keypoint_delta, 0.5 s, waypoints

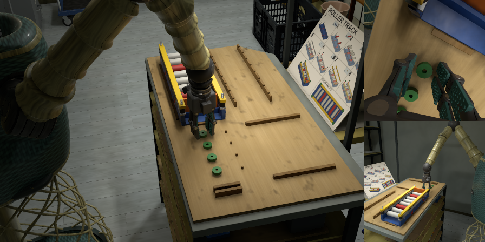R 21 946 1225, 1 100 -1, 93 0 37, 40. Base. Camera 989, -3 60 80, 100 5 0

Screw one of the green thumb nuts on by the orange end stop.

R499508499538500516465500487 B500500500
